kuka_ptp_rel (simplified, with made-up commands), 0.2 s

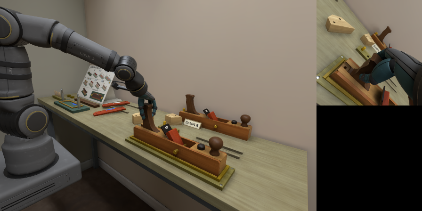R joints -24 -6 -61 118 28 37 -58, 411 -192 117, 1 -3 -100, 100 2 1, 23, tips 15 21 105, 18 56 105, 4 56 105. Torso joints 501. Base. Camera -36 -632 335, 73 63 -27, 66 -75 3

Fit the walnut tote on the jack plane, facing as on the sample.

PTP_REL {A1 0.14, A2 -0.22, A3 0.32, A4 -0.07, A5 -0.49, A6 0.05, A7 0.52}
GRIP(30.5)
SET_thumb({thumb_x -0.8, thumb_y -5.0, thumb_z 0.0})
SET_index({index_x 0.0, index_y 5.0, index_z 0.1})
SET_middle({middle_x 0.0, middle_y 5.0, middle_z 0.1})
